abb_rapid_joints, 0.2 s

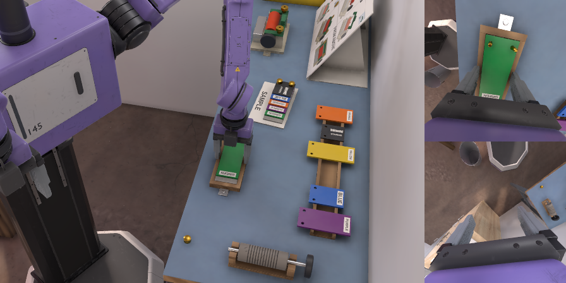R joints 150 60 65 119 -6 -127 102, 361 -223 392, 0 0 -100, 0 100 0, 94. L joints 151 52 -13 133 -83 -40 1, 322 351 29, 0 0 -100, 87 50 0, 68. Torso joints 780. Base. Camera 905 -367 1018, -47 52 -71, 74 67 0
T_ROB_R: MoveAbsJ [150.4,59.6,65.1,119.2,-6.4,-126.5,101.6], vmax, fine, tool0;
T_ROB_R: g_MoveTo 94.0;
T_ROB_L: MoveAbsJ [151.2,52.2,-12.5,133.0,-82.8,-40.4,1.0], vmax, fine, tool0;
T_ROB_L: g_MoveTo 67.8;
Set_torso [779.8];
Set_base [0.0,0.0,0.0];

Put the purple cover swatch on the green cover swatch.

T_ROB_R: MoveAbsJ [150.5,59.7,65.1,119.3,-6.4,-126.5,101.7], vmax, fine, tool0;
T_ROB_L: MoveAbsJ [153.6,51.4,-13.6,133.9,-80.7,-40.7,-0.3], vmax, fine, tool0;
Set_base [0.1,0.0,0.0];
